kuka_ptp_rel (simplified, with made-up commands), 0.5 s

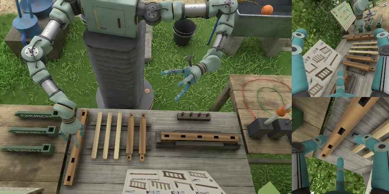R joints 84 14 -103 66 96 -74 -20, 661 -72 845, 31 3 -95, -15 99 -2, 69, tips 0 -43 146, 37 21 147, -37 21 147. L joints 50 106 -79 118 18 46 126, 396 379 1087, 69 -72 -7, -72 -70 3, 142, tips 0 82 147, 71 -41 147, -71 -41 147. Torso joints 366. Base. Camera 930 322 1849, -51 -7 -86, -18 98 3

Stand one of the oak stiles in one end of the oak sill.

R: PTP_REL {A1 -0.41, A2 0.04, A3 0.25, A4 -0.38, A5 -0.20, A6 0.57, A7 -0.49}
R: GRIP(73.2)
